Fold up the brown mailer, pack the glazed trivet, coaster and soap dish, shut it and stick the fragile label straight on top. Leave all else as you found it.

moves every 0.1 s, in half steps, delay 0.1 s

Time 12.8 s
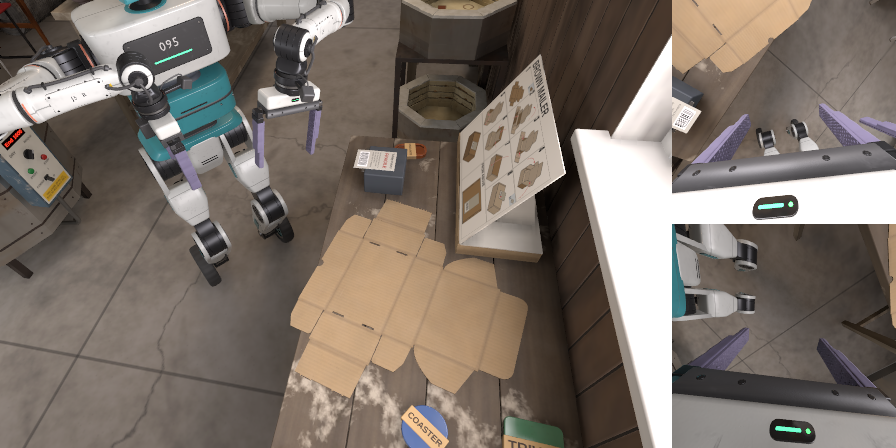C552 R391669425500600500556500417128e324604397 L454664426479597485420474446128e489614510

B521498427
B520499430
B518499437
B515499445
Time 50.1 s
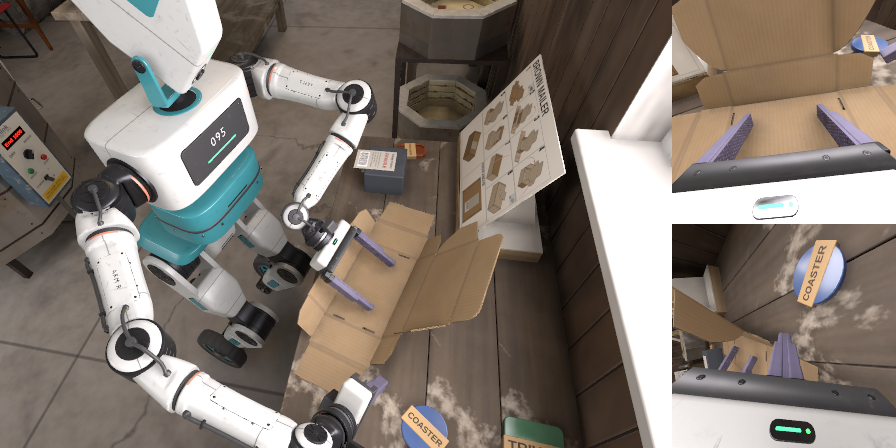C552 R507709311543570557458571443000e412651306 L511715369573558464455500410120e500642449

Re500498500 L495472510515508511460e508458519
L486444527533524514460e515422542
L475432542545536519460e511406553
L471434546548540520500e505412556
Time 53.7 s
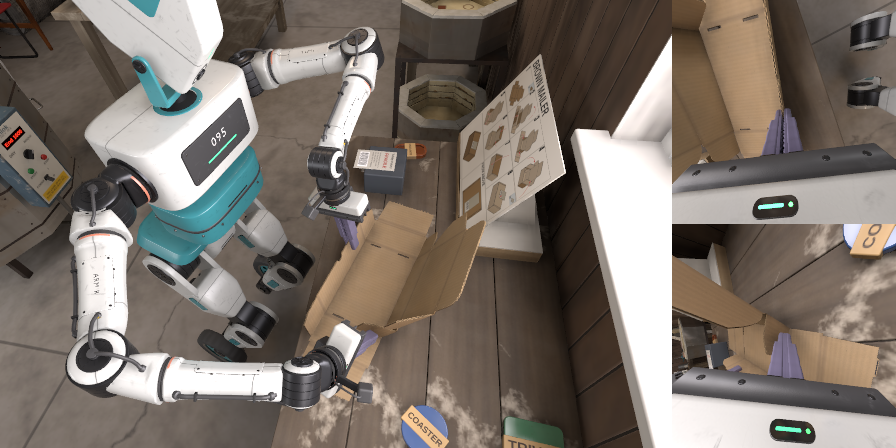C552 R503708337543571556458571443000e400648301 L494708394516598492412518544002e504622468

R542516562
R554520546e562510527
R539516525e545502519
R514506507e512498505
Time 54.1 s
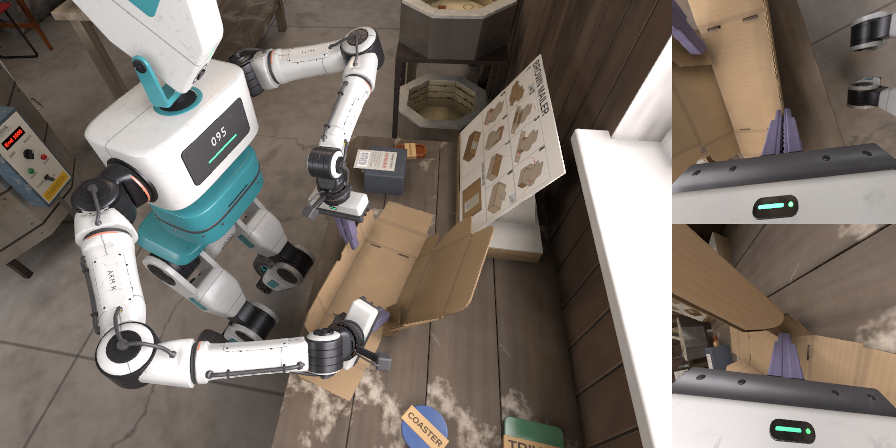C552 R512711349542571557458571443000e409649304 L494708394516598493412518543002e504622468

Re500504500
R500500497
hold
hold
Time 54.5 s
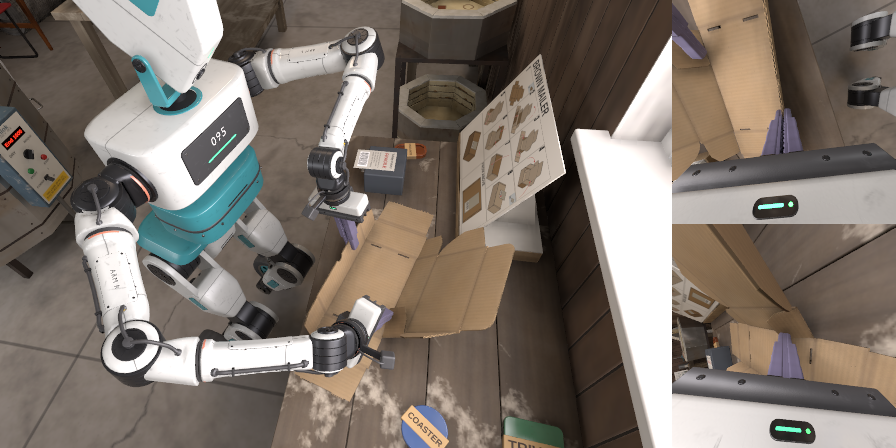C552 R513711349542570557458571443000e411649305 L494708394517598492412518543002e504622468

hold
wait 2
R495500497
R472490482
R448480463
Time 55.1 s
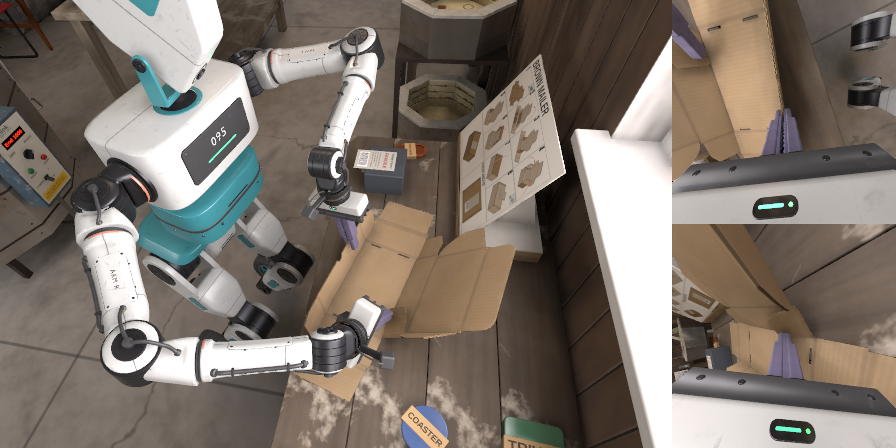C552 R512711349542570557458571443000e410650305 L494708394517598492412518543002e504622468

R444476443
R450480432e448488481
R439480437e438484482
R421478446
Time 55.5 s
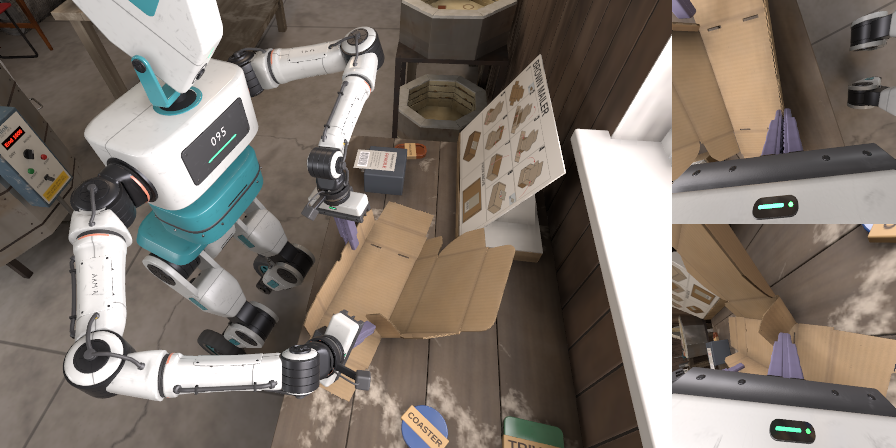C552 R501707338543570557458571443000e398647300 L494708394517598492412518544002e504622468

R410488461
R403506475
R400514493500492500500
R399516514500484500500
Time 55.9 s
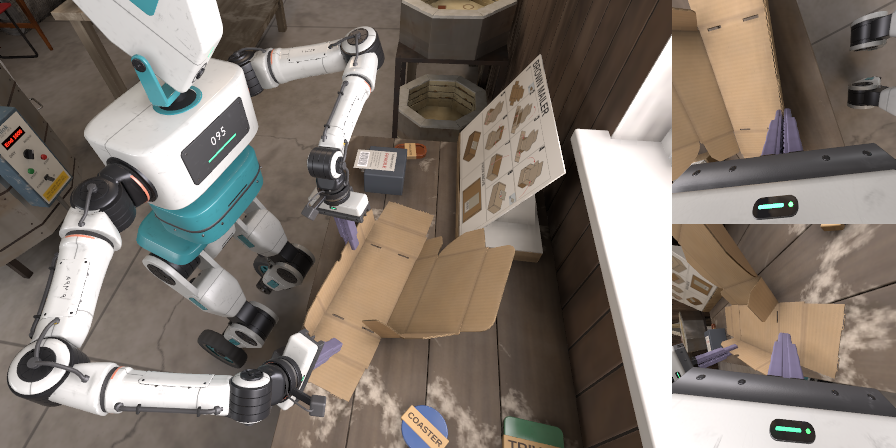C552 R482705329543570557458571443000e379645297 L494708394516598492412518544002e504622468

R409516540500476503500
R426516558500474503500
R471516569501482502500
R521516566e533504496
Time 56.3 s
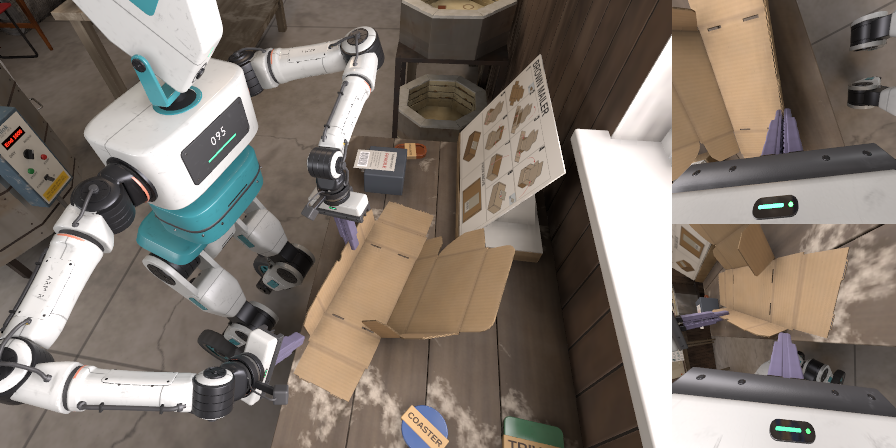C552 R462708336534571562467570437000e366645298 L494708394516598492412518544002e504622468

R558510532e561506495
R576502497e574506498
R581498500
R581498521
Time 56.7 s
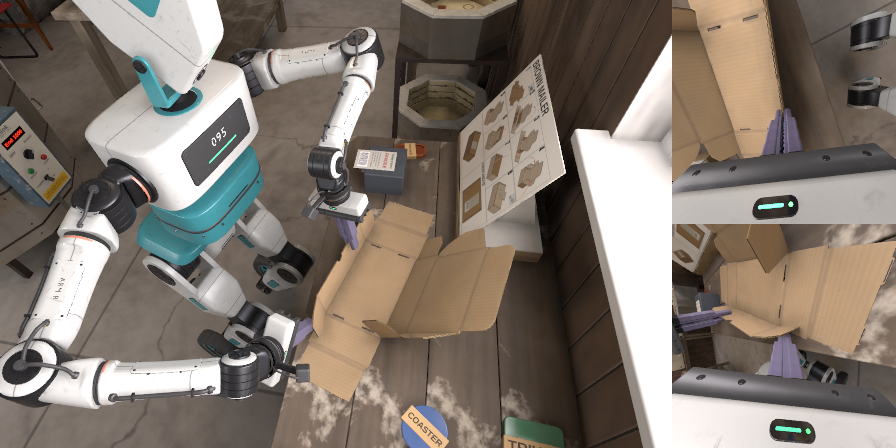C552 R470710344531571563468571437000e378646297 L494708394516598492412518544002e504622468

R569498544
R549498561
R515498574
R487498574
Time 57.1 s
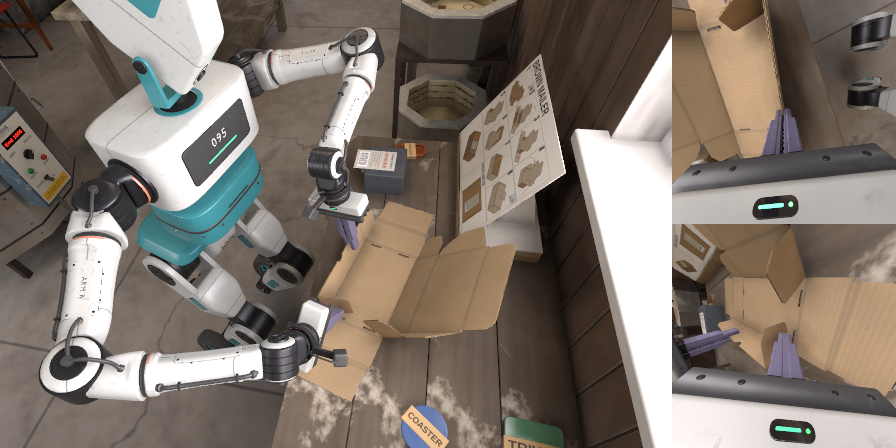C552 R486710352531571564468571437000e392648299 L494708394517598493412518543002e504622468

R482498547e493492498
Re496490498
R498500501
hold
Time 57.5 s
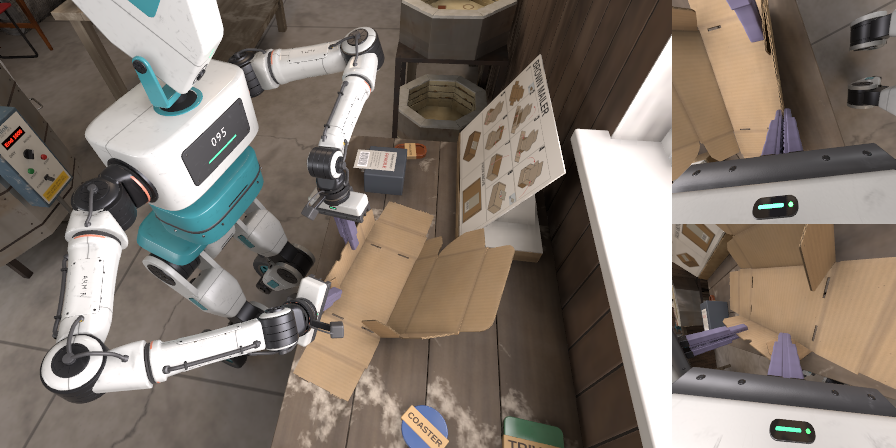C552 R484709362532571563468571437000e392646298 L494708394516598492412518544002e504622468

hold
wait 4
R503502495
R514502467
R520500436
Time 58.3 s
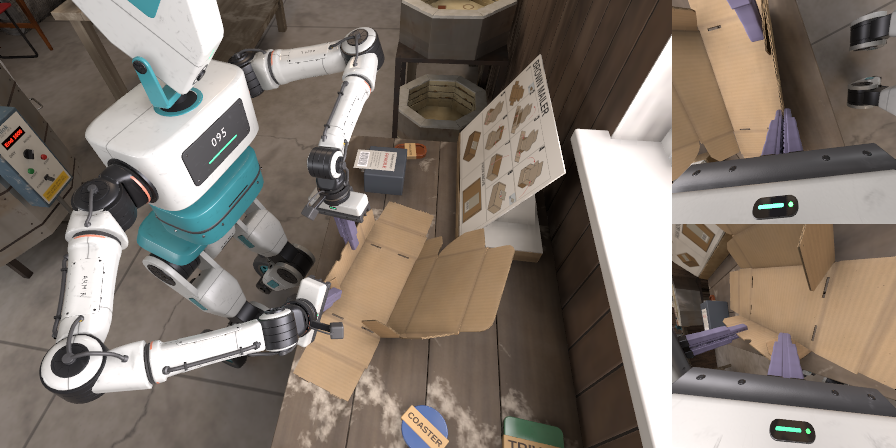C552 R484709362532571563468571437000e392647298 L494708394516598492412518544002e504622468

R502496422
R480490420
R467478418
R466468416
